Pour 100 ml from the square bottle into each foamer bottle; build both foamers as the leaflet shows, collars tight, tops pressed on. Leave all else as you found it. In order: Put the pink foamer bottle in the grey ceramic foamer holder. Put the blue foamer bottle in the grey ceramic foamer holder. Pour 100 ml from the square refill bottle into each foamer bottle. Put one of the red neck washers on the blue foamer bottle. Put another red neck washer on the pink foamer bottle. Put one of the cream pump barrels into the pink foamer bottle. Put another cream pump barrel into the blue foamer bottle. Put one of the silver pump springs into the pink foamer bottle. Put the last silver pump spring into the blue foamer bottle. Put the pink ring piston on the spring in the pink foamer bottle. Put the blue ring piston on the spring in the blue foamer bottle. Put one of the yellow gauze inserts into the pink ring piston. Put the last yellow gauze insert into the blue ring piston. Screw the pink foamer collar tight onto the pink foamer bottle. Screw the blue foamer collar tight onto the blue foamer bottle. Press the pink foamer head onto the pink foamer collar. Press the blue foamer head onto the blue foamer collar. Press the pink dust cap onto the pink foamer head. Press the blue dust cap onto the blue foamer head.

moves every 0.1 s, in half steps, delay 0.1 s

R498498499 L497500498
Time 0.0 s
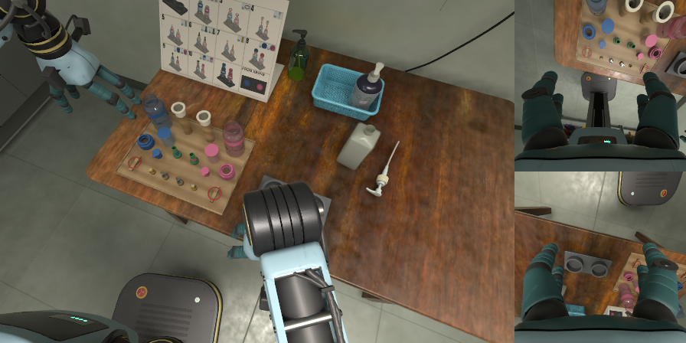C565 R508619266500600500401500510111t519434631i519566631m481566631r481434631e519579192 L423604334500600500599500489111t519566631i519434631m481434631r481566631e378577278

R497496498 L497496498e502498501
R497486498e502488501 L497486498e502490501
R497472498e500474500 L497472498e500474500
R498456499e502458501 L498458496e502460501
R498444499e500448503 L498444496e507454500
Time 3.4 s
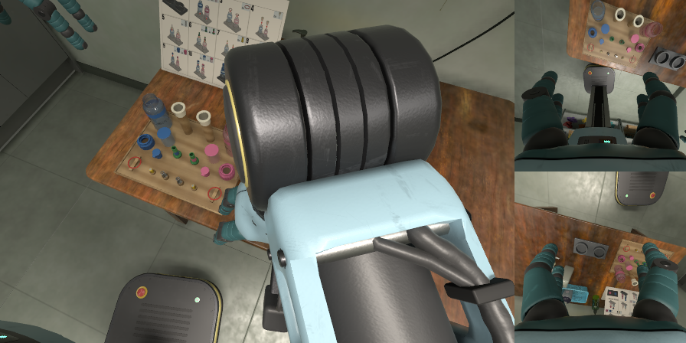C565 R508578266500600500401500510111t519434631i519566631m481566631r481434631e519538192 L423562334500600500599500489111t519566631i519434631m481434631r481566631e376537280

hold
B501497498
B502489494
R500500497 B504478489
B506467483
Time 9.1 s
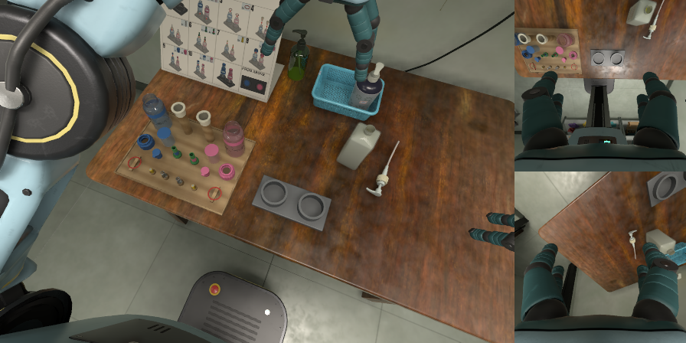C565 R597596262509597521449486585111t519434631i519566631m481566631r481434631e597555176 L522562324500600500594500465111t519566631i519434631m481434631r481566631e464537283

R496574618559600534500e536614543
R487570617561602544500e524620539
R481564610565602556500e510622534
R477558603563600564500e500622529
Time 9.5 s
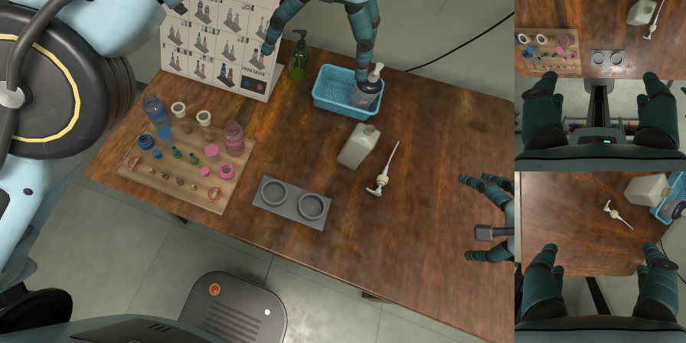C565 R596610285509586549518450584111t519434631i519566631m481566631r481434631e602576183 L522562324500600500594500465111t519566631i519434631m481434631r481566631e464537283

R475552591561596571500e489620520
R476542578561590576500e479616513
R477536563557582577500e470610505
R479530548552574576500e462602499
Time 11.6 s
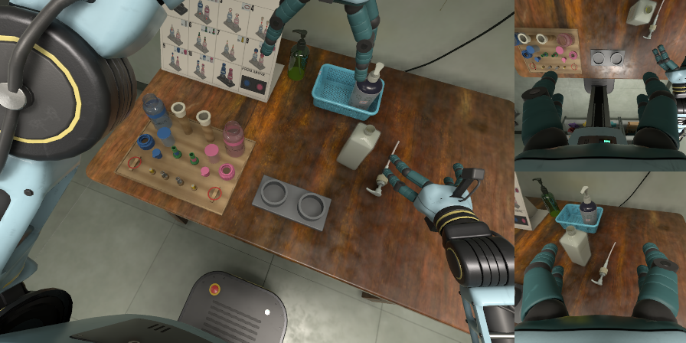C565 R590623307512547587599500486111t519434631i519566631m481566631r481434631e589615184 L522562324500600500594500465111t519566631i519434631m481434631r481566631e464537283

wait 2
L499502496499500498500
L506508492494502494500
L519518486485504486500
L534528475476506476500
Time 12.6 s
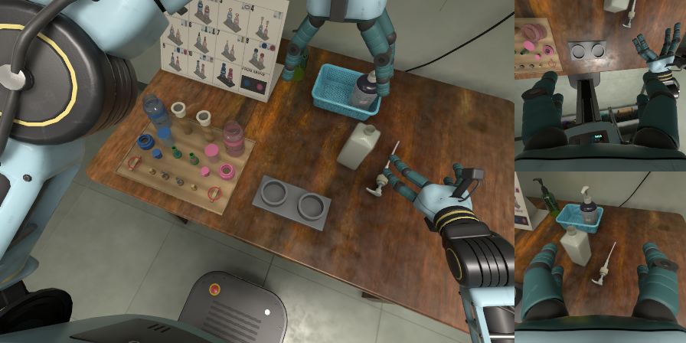C565 R590622307512547587599500486111t519434631i519566631m481566631r481434631e589615184 L533569317520595477589473465111t519566631i519434631m481434631r481566631e462541288

L591484428413488432500e475548547
L587454436399480430500e470556551
L576420456384472429500e464564553
L561392488372464430500e456572555
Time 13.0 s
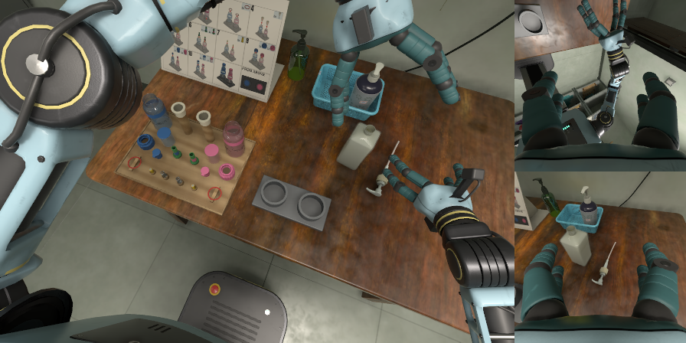C565 R590622307512547587599500486111t519434631i519566631m481566631r481434631e589614184 L550565305554559440572431496111t519566631i519434631m481434631r481566631e457549296

L542370527365460432500e451574551
L519362563367460434500e453570544
L500368584380460436500e454558535
L490386591397456442500e452548527
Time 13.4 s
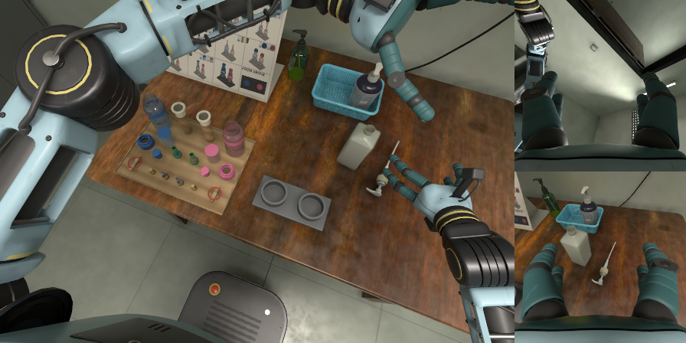C565 R590622307512547587599500486111t519434631i519566631m481566631r481434631e589614184 L558542309577483438536431563111t519566631i519434631m481434631r481566631e449560303

L486414592411450454500e453536523
L488452591417448475500e449532520
L502500583425448502500e455524516
L537560554443450540500e467508510
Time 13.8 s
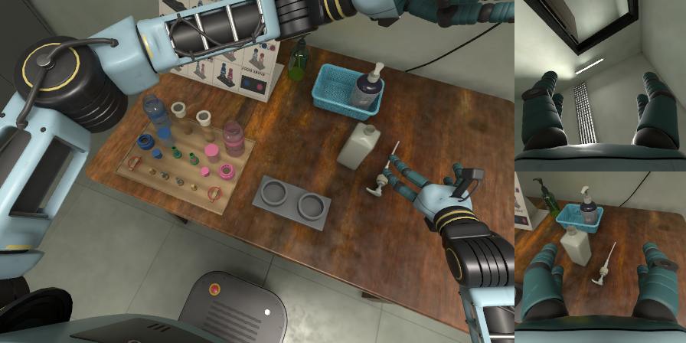C565 R590622307512547587599500486111t519434631i519566631m481566631r481434631e589615184 L556527326579441482500470595111t519566631i519434631m481434631r481566631e441565307

L572618511476458580500e485486500
L585662478508468610500
L567682467530478627500
L527688479535482629500
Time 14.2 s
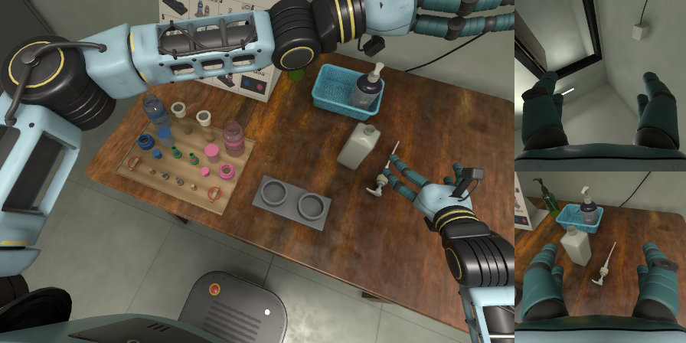C565 R590622307512547587599500486111t519434631i519566631m481566631r481434631e589614184 L568547329598480509486478597111t519566631i519434631m481434631r481566631e440561306

L474680504521482625500
L415668538493472613500e494478495
L366654568456452597500e475506508
L326640588430430578500e457530517
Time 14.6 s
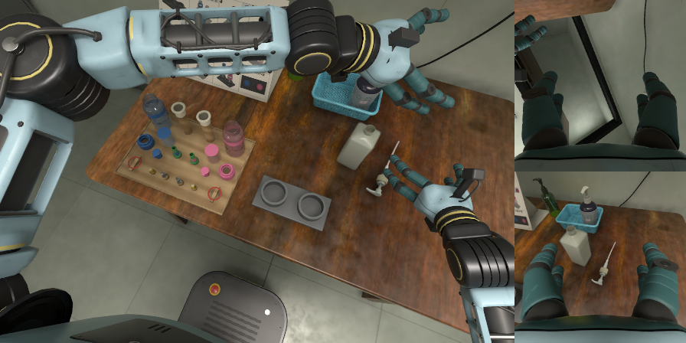C565 R590622307512547587599500486111t519434631i519566631m481566631r481434631e589614184 L564580332586546521496465593111t519566631i519434631m481434631r481566631e440556305

L303628589417414565500e449540520
L293616575419406556500e443546517
L295600554426406552500e446546514
L304584535438410550500e449542509
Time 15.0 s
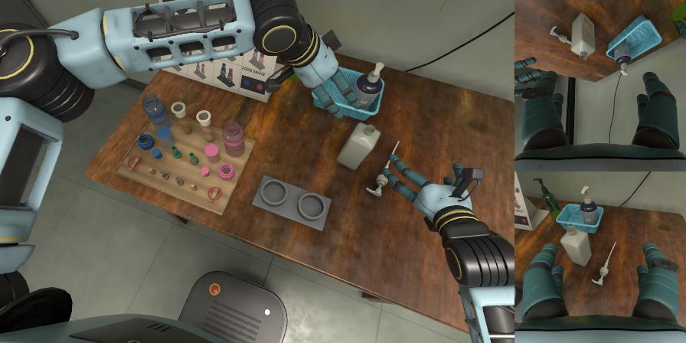C565 R590622307512547587599500486111t519434631i519566631m481566631r481434631e589615184 L530602346550583524456501590111t519566631i519434631m481434631r481566631e429563308

L318568520447418547500e454538506
L337554508455426543500e461534503
L358542501464436538500e471528502
L384530496471448534500e475524499
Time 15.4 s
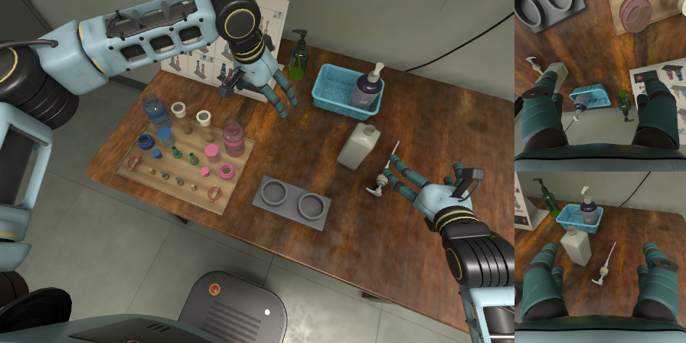C565 R590622307512547587599500486111t519434631i519566631m481566631r481434631e589614184 L499614349518598511419508558111t519566631i519434631m481434631r481566631e420569309

L408520492479460527500
L435512493485470519500
L460508493491482513500
hold
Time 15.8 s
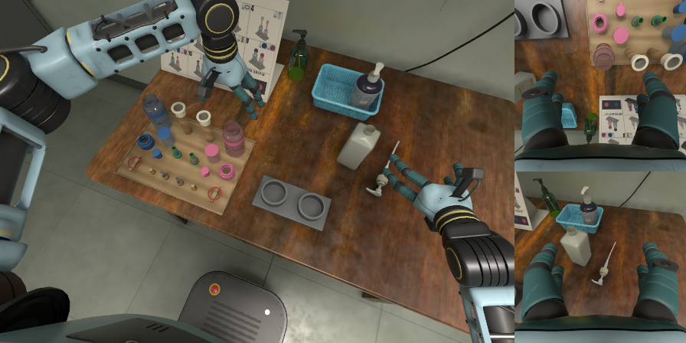C565 R590622307512547587599500486111t519434631i519566631m481566631r481434631e589614184 L484618348502600501407501537111t519566631i519434631m481434631r481566631e417571309

hold
hold
hold
hold
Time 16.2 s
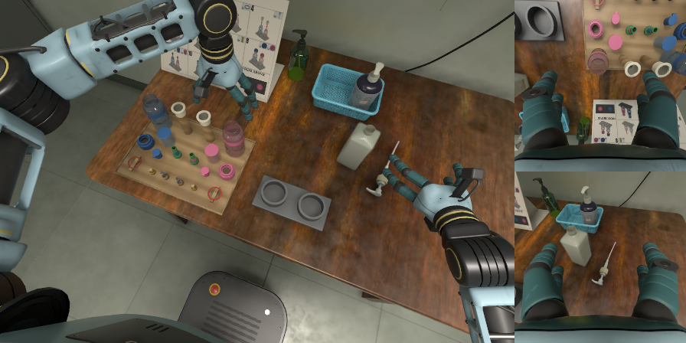C565 R590622307512547587599500486111t519434631i519566631m481566631r481434631e589614184 L483618348500600500406500535111t519566631i519434631m481434631r481566631e417571309

L495498497
hold
hold
hold
L501520498t500498500i500502500m500502500r500498500
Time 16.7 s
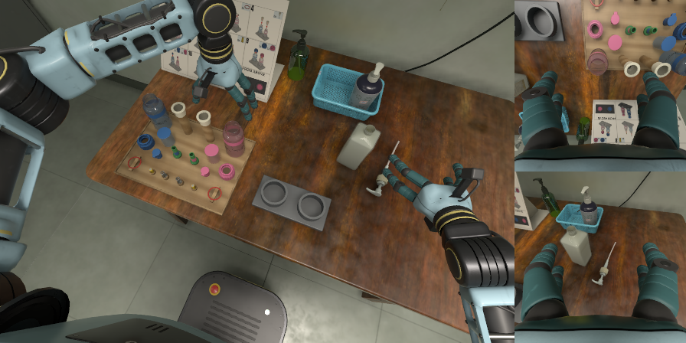C565 R590622307512547587599500486111t519434631i519566631m481566631r481434631e589614184 L483618348500600500406500535111t519566631i519434631m481434631r481566631e417571309

L504544499499500498500t500488500i500512500m500512500r500488500
L506570500t500488500i500512500m500512500
L507580502t500489500i500511500m500511500r500489500
L505574503t500489500i500511500m500511500r500489500
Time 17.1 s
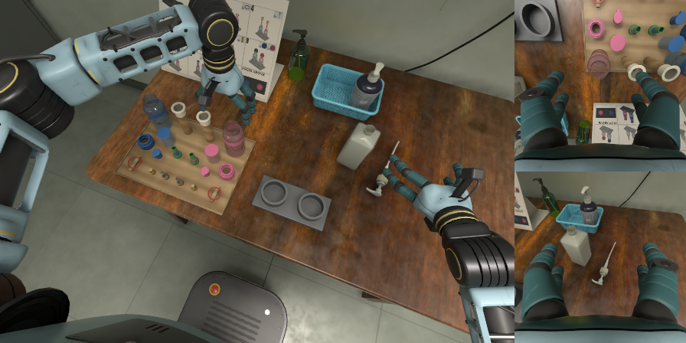C565 R590622307512547587599500486111t519434631i519566631m481566631r481434631e589614184 L484628348500600500406500535092t519554631i519446631m481446631r481555631e418575309

L502558501t500489500i500511500m500511500r500489500
L502534499t500489500i500511500m500511500r500489500
L499516498t500489500i500511500m500511500r500489500
Lt500491500i500511500m500511500r500489500
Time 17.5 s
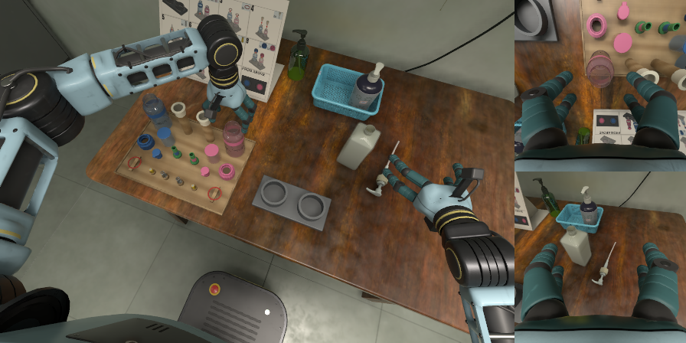C565 R590622307512547587599500486111t519434631i519566631m481566631r481434631e589614184 L485635348500600500406500535066t519540631i519458631m481458631r481542632e418579309

Lt500496500i500504500m500504500r500496500
Lt500497500i500505500m500505500r500496500
Lt500496499i500505499m500505499r500495499
Lt500490498i500514498m500514498r500486498
